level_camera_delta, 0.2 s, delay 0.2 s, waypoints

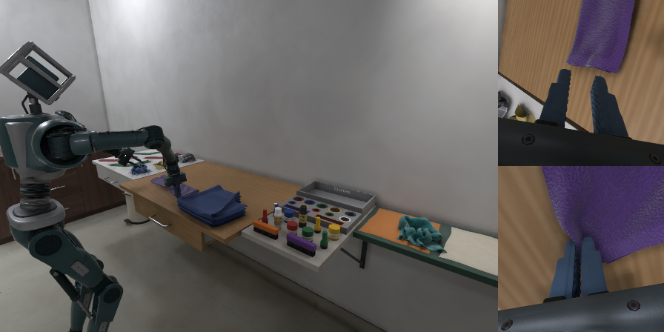R -404 567 1352, 7 100 6, 79 -9 61, 4. L -692 455 1587, 72 61 32, -43 76 -48, 22. Base. Camera 1403, 0 29 96, 100 1 0

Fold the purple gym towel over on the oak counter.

R502495500500500501496 L500500500502499499500 B500500500
